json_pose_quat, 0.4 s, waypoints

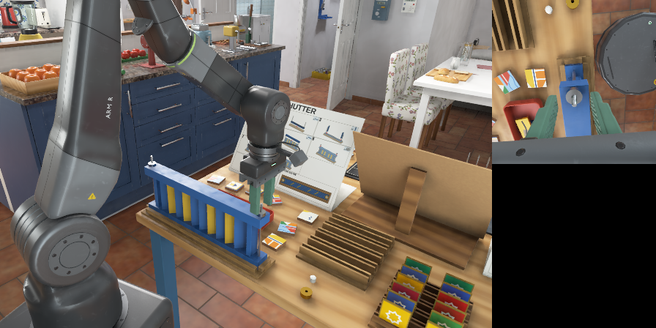R 400 -213 983, 0 0 -100, -97 24 0, 40. Base. Camera -245 -451 1429, 82 35 -45, 41 -91 3
{"arm": {"position": [0.400, -0.213, 0.983], "rotation": [0.001, 0.618, -0.786, -0.001], "gripper": 0.040}, "base": [0.000, 0.000, 0.000]}

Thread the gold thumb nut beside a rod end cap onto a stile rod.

{"arm": {"position": [0.393, -0.236, 1.022], "rotation": [0.000, 0.608, -0.794, -0.001]}}
